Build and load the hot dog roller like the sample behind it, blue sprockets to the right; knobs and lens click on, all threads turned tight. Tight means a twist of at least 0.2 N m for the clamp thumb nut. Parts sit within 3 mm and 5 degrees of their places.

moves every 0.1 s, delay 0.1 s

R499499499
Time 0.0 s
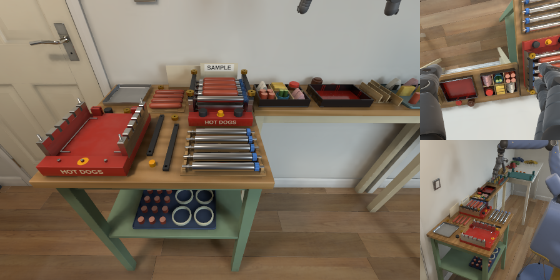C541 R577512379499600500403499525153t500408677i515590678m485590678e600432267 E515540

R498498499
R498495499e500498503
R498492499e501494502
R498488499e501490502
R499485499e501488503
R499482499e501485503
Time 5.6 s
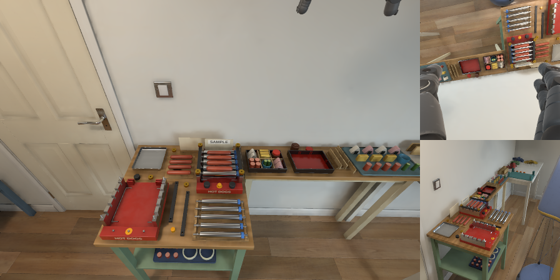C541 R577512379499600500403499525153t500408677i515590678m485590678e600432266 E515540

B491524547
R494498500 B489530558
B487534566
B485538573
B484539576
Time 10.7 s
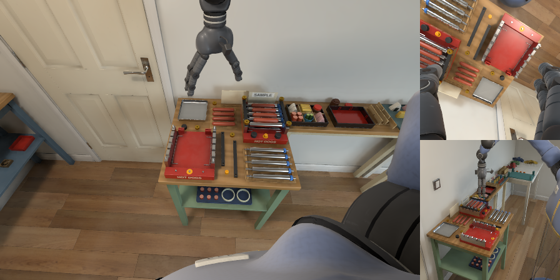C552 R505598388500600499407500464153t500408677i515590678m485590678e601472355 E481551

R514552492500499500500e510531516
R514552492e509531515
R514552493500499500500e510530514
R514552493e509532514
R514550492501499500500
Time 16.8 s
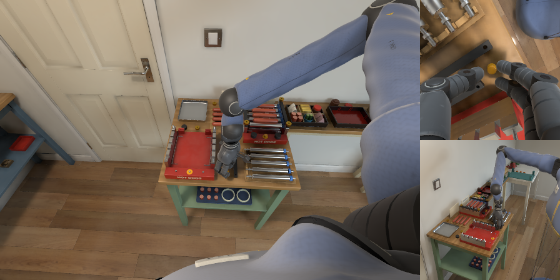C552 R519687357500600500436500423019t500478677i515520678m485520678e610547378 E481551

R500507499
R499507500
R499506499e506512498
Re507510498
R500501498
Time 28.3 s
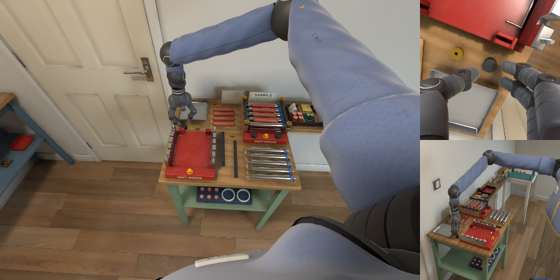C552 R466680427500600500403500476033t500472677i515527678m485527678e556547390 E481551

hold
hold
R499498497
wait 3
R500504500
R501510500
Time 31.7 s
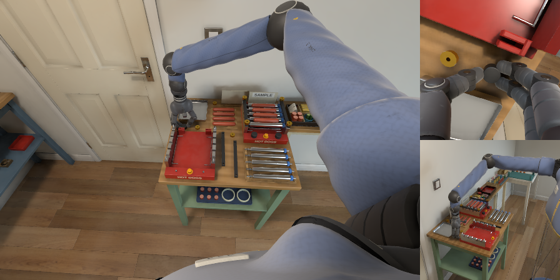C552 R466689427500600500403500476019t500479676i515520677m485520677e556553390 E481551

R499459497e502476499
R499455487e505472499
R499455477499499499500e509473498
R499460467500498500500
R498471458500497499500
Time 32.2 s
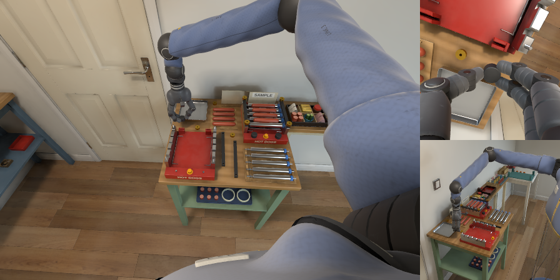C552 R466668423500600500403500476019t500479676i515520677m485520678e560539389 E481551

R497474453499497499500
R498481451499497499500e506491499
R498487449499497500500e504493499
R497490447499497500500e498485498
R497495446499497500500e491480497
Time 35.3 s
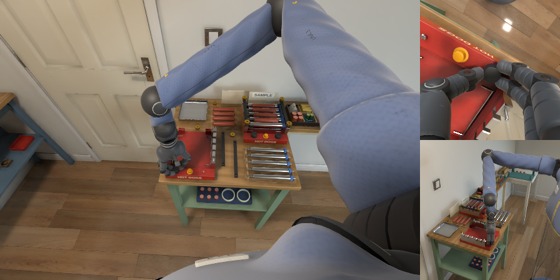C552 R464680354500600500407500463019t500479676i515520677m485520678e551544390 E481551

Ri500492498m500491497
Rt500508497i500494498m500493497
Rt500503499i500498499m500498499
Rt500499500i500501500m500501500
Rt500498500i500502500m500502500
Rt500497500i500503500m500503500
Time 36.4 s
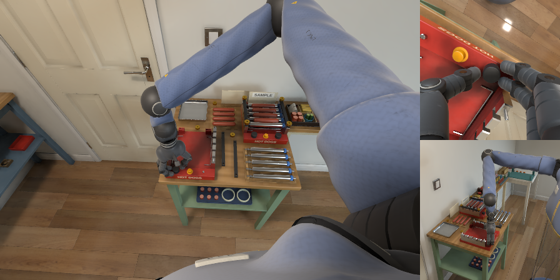C552 R463680354500600500407500463030t500473676i515526678m485526678e551544390 E481551

R500498498
R500493498
R499488499
R496486498
R493487495
R488490493
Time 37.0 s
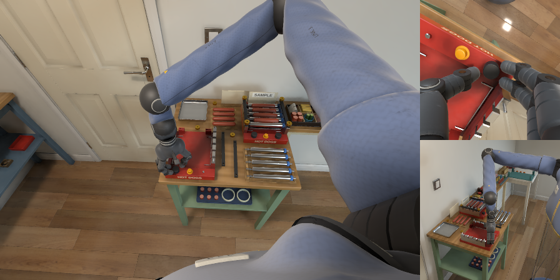C552 R463676354500600500407500463033t500472676i515526678m485527678e551542390 E481551

R484495493
R486501494
R491505495
R496507497
R498507499
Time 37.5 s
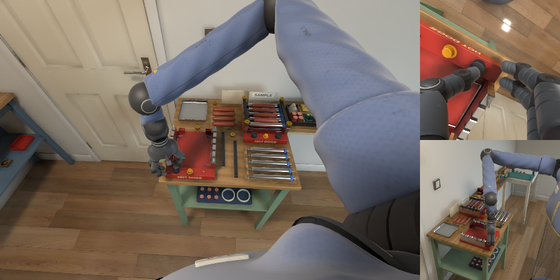C552 R457675352500600500407500463033t500472676i515526678m485527678e545542390 E481551

R499508499
R499511499
R499513499t500499502e501509500
R499514499
R498514499
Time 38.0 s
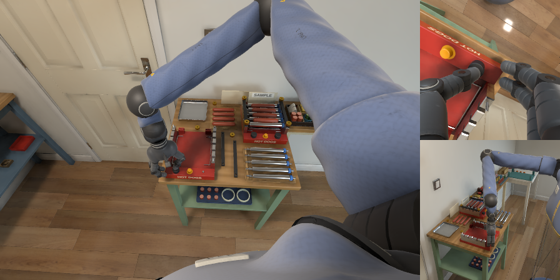C552 R457677352502600501407502463032t500472675i515526678m485527678e541542391 E481551

Rt500498503
R499509499t500498504
R499504499
R499499499
R499495499
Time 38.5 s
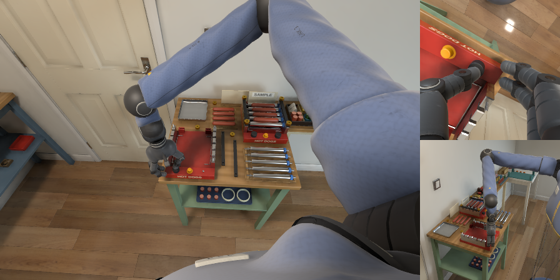C552 R457676352503600501407503463032t500472676i515526678m485527678e540541391 E481551

R500495499
hold
Rt500501498
hold
R499497498t500499498i500503500m500502500
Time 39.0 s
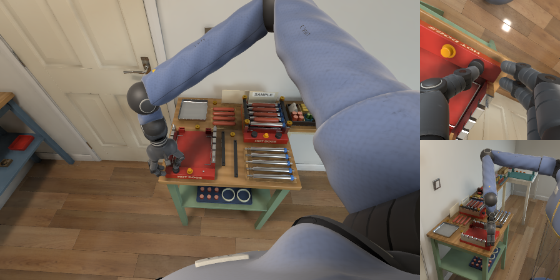C552 R457674351500600500407500463034t500471678i515526678m485527678e544541390 E481551

R499489499t500490499i500511500m500511500
R500479503t500481500i500519500m500519500
R502470513500502500500t500475500i500525500m500525500e515478499
R504468525500504500500t500475500i500525500m500525500e519476498
R506473538500505500500e524481498
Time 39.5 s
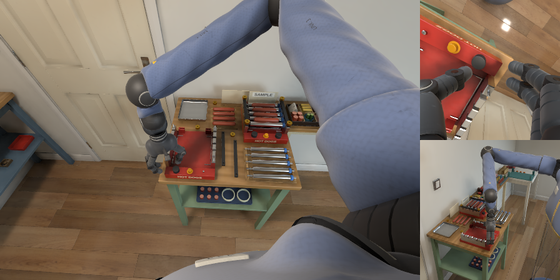C552 R457669353500600500407500463058t500459677i515539678m485540678e547535390 E481551

R508481547500506499500e526489499
R509487553500506500500e523493498
R509492554500507500500
R508497553500507500500
R508498553501507500500
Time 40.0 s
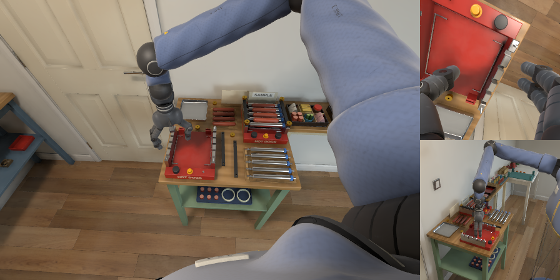C552 R462658379500600499404500474100t500438677i515560678m485560678e559529389 E481551

R509501553501506500500e509503500
R509502552501506500500e504502500
R508503552501507500500e501506501
R508505553501507500500e500508501
R509507552501506500500e494511502
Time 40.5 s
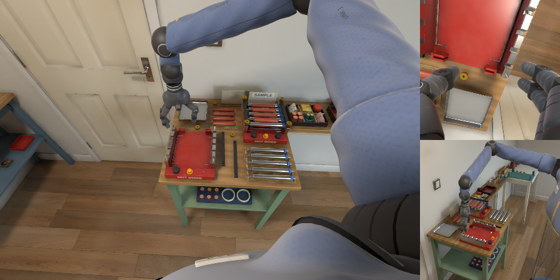C552 R466659405500600499401500484100t500438677i515560678m485561678e564530388 E481551

R509508552501506500500e492512502
R508509552501507500500e490511502
R508511552501507500500
R508512551502506500500
R508515549502506500500
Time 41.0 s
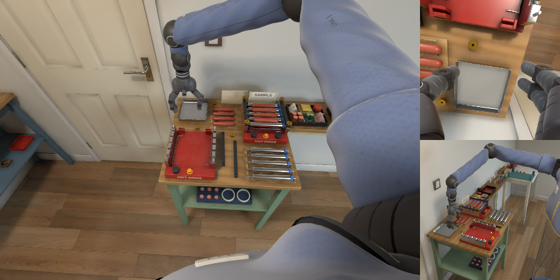C552 R472664437500600498400500498100t500438677i515560678m485561678e559535389 E481551

R507516543501506500500
R505516534501505499500
R503514522
R501512511502501500500
R500507503
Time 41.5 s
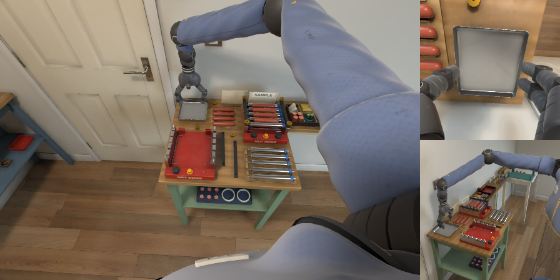C552 R476673458500600499400500506100t500438677i515560678m485561678e550544390 E481551

hold
hold
hold
hold
R499506500e491506500
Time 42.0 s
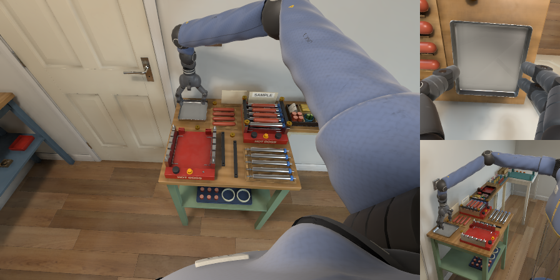C552 R476675459500600500400500507100t500438677i515560678m485561678e550546390 E481551

R500514501
R500517500
R501516500
R500512500
R500510499
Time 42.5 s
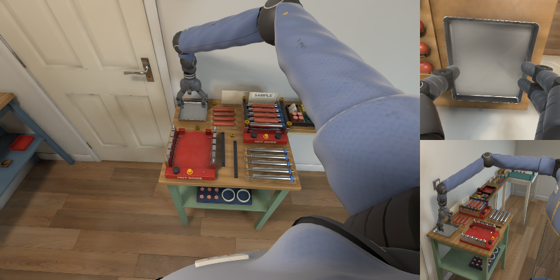C552 R476683460500600500400500507100t500438677i515560678m485561678e548550390 E481551

R499510498
R500509498
R500508499
R500507499500501500500
hold
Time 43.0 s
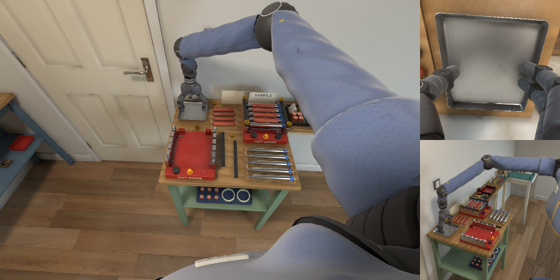C552 R477688460500600500400500507100t500438677i515560678m485561678e547554390 E481551

R499500498
hold
hold
Rt500490500i500512500m500512500
Rt500491501i500514500m500513500
Rt500491501i500514500m500515499
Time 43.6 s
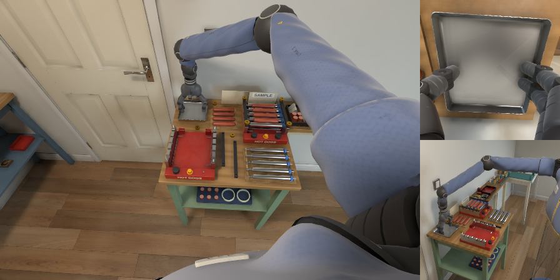C552 R476690460500600500400500508104t500436677i515562678m485562678e546555390 E481551

Rt500490501i500516499m500518498
Rt500486499i500520496m500520496
Rt500481497i500526493m500523494
Rt500473494i500528491m500527492
Rt500467491m500528491
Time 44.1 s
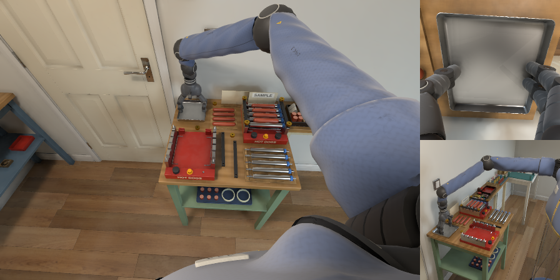C552 R476689460501600500400501508108t500439679i515570680m485570679e545555390 E481551

Rt500465490i500528491m500528491
hold
hold
R500489498500499501500
R500478495500497500500
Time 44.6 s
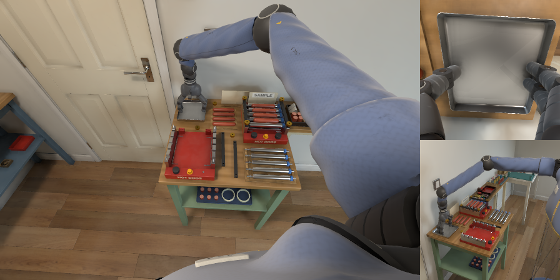C552 R476690460501600500400501508108t500440678i515570680m485571679e545555390 E481551

R501466485500492500500e512476501
R501461473500485500500e519467500
R503461462500478500500e524464498
R502464455500473500500e523465497
R502470451499471500500
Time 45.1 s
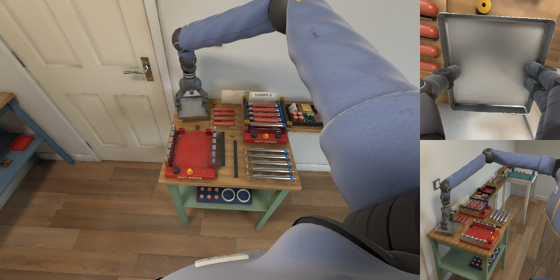C552 R477673450500600501401500486108t500440678i515570679m485571679e556539389 E481551

R502472449499469500500
R503478447499469499500
R503480446499468499500e512477495
R502484444498467500500e511476494
R502488444498467500500
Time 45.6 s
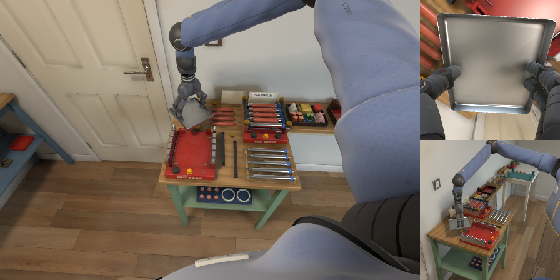C552 R478661424500600501423501436108t500440678i515570679m485571679e567524387 E481551

R503495444499466499500
R502502445499467500500
R502514448499469500500e498500500
R502526453498473499500e499518505
R501532467499481499500e501535508
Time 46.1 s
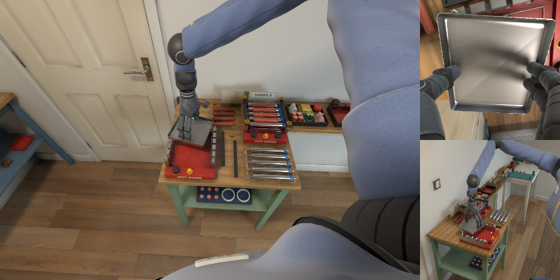C552 R479661395500600501474501404108t500440678i515570679m485571679e570517385 E481551

R501533481499489500500
R500527490499495500500
R499517495e501522503
R499508497e506518502
R500501499500500501500e505509500
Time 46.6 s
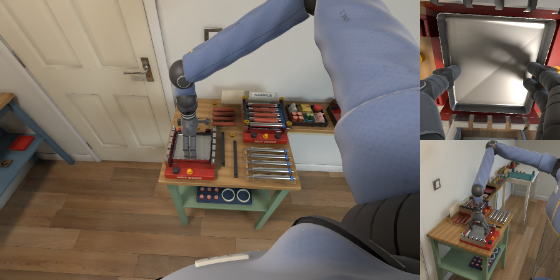C552 R480676385501600500494500400108t500440678i515570679m485571679e569531388 E481551

Re503503500
hold
R499498499
hold
hold
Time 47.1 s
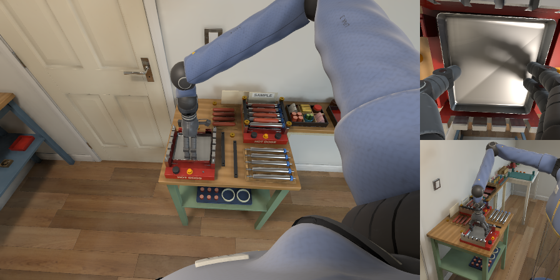C552 R480678385500600500494500400108t500440678i515570679m485571679e570533388 E481551

R498500498501500500500
R498503498
R498504498501501500500
R499504499
R499504499
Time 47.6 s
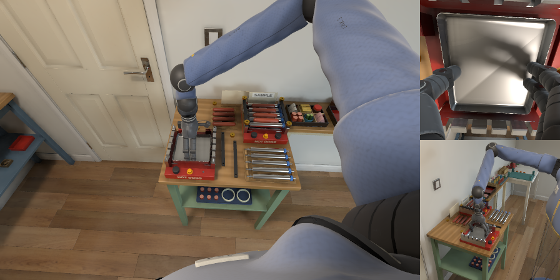C552 R479680385500600501493501400108t500440678i515570679m485571679e570535388 E481551

R499504499
R499502498
hold
hold
hold
R500499499t500496499i500496499m500495499
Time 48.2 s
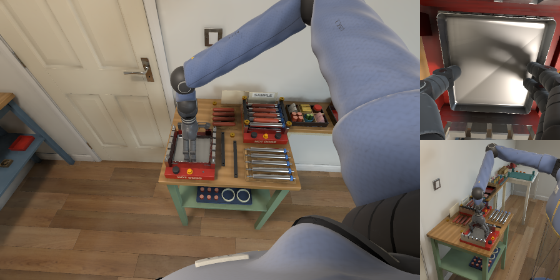C552 R479682385500600501493501400108t500440678i515570679m485571679e569536389 E481551

Ri500492499m500491499
Ri500492499m500491499
Rt500499499i500497499m500496499
Ri500496500m500497500
R499499499t500496500i500500499m500499500
Rt500511500i500488500m500487500
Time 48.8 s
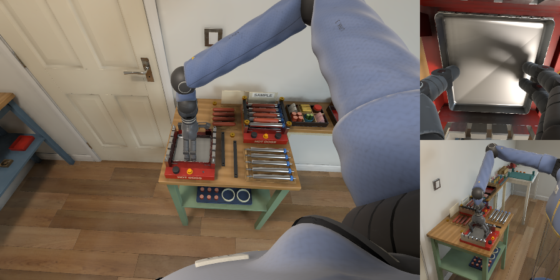C552 R479682385500600501493501400102t500438677i515563678m485562678e570536389 E481551

R499493499t500523499i500480500m500479500
R500483499t500538494i500469497m500469497
R503472497t500538491i500469495m500469495
R508464495501500500500t500497501i500500501m500500501e514475494
R517461491502500500500t500492504i500502502m500502502
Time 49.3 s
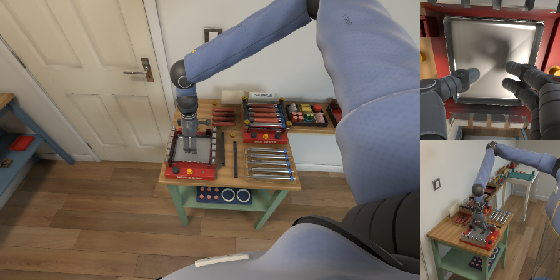C552 R480674385499600501493501400030t500477671i515530675m485529675e572533388 E481551

R528464486502499500500t500495505i500497503m500497503
R537472482503500500500t500509502i500489501m500489501
R544482480504500499500t500510500i500488500m500489500
R546491479504500499500t500512496i500490497m500490497e541493487
R546496478503500499500t500526490i500479493m500479493e544503487
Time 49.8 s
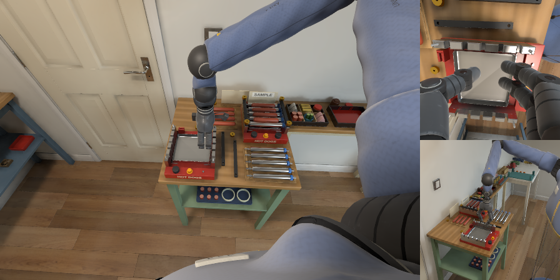C552 R498659377499600508493507401029t500474676i515526678m485525678e589521382 E481551

R545501478503500499500t500504499i500496499m500496499e551521486
R547504478504500499500t500508498i500493499m500493499e550524484
R548507478504500499500t500486506i500510504m500510504
R546508478504500499500m500508503
R545511478504500498500
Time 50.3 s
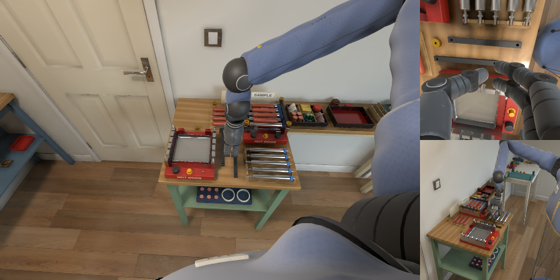C552 R521661367499599514493514401007t500486673i515516676m485515676e614527374 E481551

R545512479504500498500i500503501
R544513479504500499500e549518471
R544515479504500499500e552519466
R536512482503500499500e542518470
R522507488e529514478
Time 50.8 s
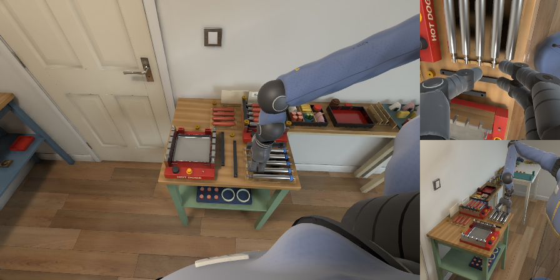C552 R547669355501598521493521403025t500476677i515523678m485522678e638536360 E481551

R512504493501500499500e520508484
R509504494e517508486
R510503494501500500500e517505485
R511504493501500500500e515499486
R511504493501500500500e506485492
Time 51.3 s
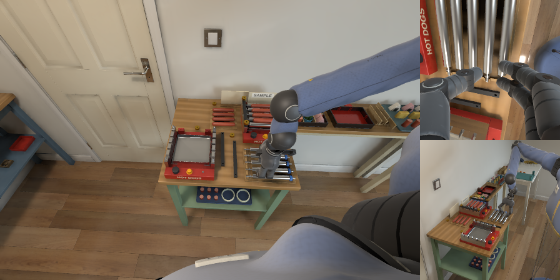C552 R554673352501597523493523403025t500476677i515523678m485522678e647541353 E481551

R513504493501500500500e505478492
R519509492502500500500
R523512489502500500500
R521511489
R512506493501500500500
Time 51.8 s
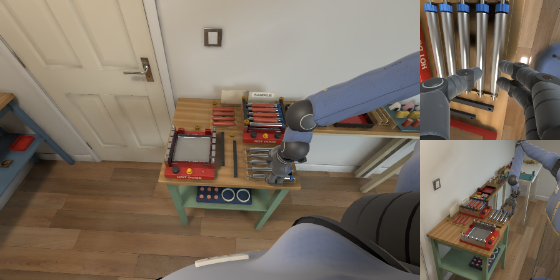C552 R564677348501597526494526404025t500476677i515523678m485522678e655538345 E481551

R504502496501500499500
hold
R498499499
hold
R500500498e510508488
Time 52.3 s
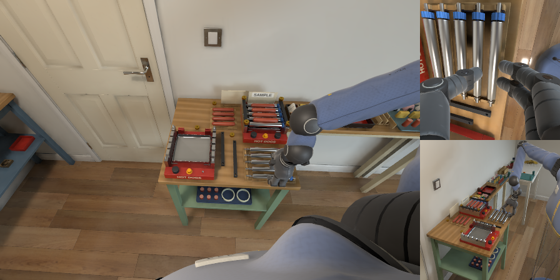C552 R566679347502596527494527404025t500476677i515523678m485522678e658541342 E481551

R500505497e509512490
R499510496e506514494
R498511497e506515493
R498511498e507515492
R499510498e508513491
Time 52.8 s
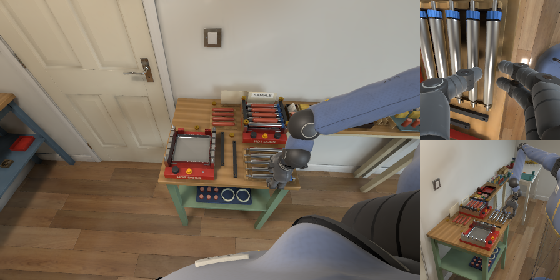C552 R566684346502596527494527404025t500476677i515523678m485522678e658547342 E481551

R500509498e510514489
R499506499e510512489
R499505498
R499502498
R499501499
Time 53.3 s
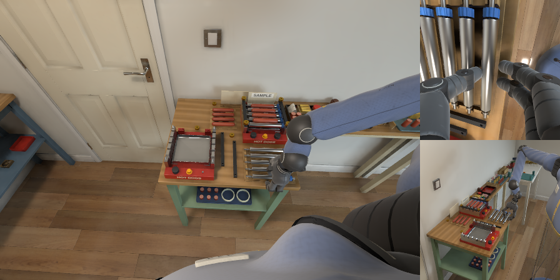C552 R566689346502596527494527404026t500475677i515523678m485522678e659552341 E481551

hold
hold
Ri500495500m500495500
hold
Ri500495500m500495500
Ri500495500m500495500
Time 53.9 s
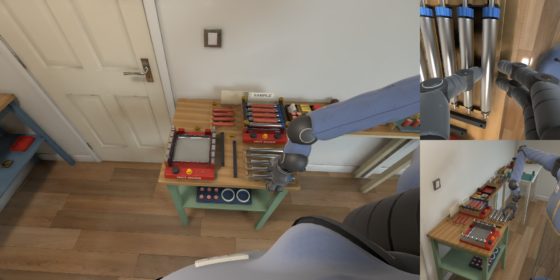C552 R566689346502596527494527404023t500475677i515521678m485521678e660552340 E481551

Ri500495500m500495500
Ri500495500m500495500
Rt500502499i500499499m500498499
Rt500512496i500492496m500492496
Rt500521492i500486493m500486493
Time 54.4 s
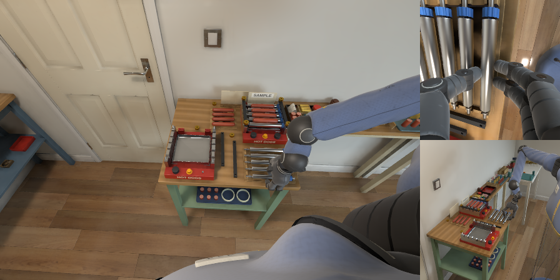C552 R566689346502596527494527404019t500475677i515516679m485515679e660552340 E481551

Rt500525490i500482493m500482492
R499496499i500483493
R499488499e510503488
R498481499t500523490e510501487
R496481500e506497494
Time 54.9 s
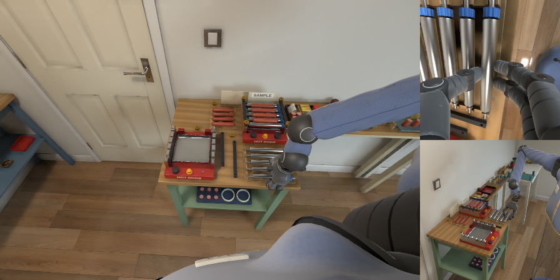C552 R566687346502596527494527404016t500477676i515515678m485515678e661552339 E481551

R494485502e500494501
R492489502e493489506
R492490502e488478511
R494489503e485468515
R498491502e492474506
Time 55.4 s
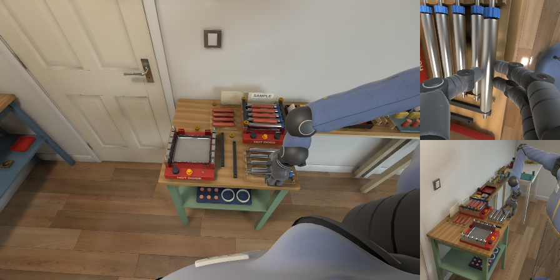C552 R563681348501596527494527404016t500477676i515515678m485515678e657547343 E481551

Re500488499
R499498498
hold
hold
hold
